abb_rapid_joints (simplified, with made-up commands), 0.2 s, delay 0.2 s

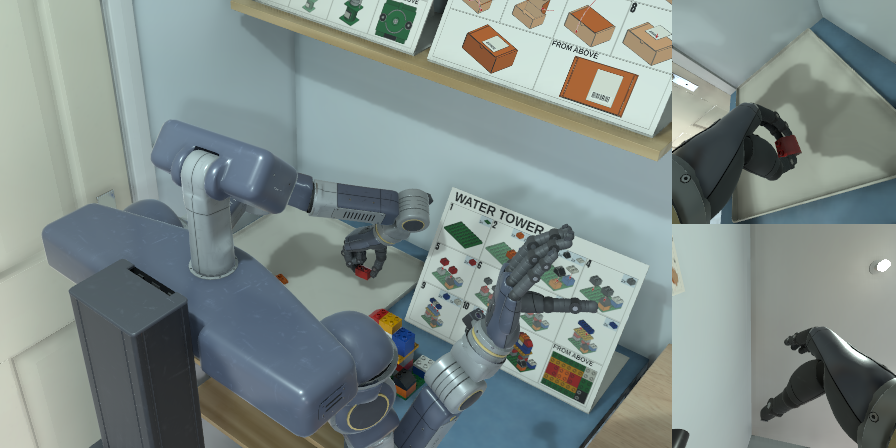R joints 23 20 24 144 33 -13 -50, 294 -415 530, 53 -74 42, -13 41 90, 96, tips 15 -12 123, 21 106 124, 4 106 125, -13 107 122, -28 104 102. L joints 5 89 -104 50 74 -106 138, 581 152 69, 0 0 -100, 9 -100 0, 25, tips 15 -27 124, 24 -68 125, 7 -68 125, -9 -41 57, -21 -41 52. Torso joints 544. Base. Camera -584 -744 1229, 62 53 -58, 65 -76 1
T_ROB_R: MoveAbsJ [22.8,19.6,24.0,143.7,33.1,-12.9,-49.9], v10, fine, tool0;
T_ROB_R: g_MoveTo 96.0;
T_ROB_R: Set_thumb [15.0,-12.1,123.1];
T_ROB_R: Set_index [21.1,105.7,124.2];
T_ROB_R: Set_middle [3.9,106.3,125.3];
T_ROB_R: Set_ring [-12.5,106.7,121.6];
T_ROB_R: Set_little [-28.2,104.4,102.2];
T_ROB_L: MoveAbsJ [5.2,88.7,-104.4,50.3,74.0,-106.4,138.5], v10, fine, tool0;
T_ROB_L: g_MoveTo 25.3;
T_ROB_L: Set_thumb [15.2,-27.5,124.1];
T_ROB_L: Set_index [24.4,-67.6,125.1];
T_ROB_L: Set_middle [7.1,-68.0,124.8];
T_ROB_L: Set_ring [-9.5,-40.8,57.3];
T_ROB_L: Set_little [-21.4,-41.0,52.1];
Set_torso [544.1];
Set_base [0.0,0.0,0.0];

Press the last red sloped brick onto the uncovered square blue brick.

T_ROB_R: MoveAbsJ [22.9,19.5,24.0,143.7,33.2,-12.8,-49.9], v10, fine, tool0;
T_ROB_R: Set_thumb [14.9,-12.0,123.1];
T_ROB_R: Set_index [21.1,105.6,124.3];
T_ROB_R: Set_ring [-12.6,106.7,121.6];
T_ROB_L: MoveAbsJ [9.8,98.4,-102.3,72.6,73.1,-104.7,128.6], v500, fine, tool0;
T_ROB_L: g_MoveTo 10.7;
T_ROB_L: Set_thumb [19.1,-62.3,109.5];
T_ROB_L: Set_index [21.5,-48.2,118.3];
T_ROB_L: Set_middle [5.7,-49.2,116.9];
T_ROB_L: Set_ring [-10.1,-43.4,55.7];
T_ROB_L: Set_little [-21.4,-41.8,51.3];
Set_base [0.1,0.1,0.0];
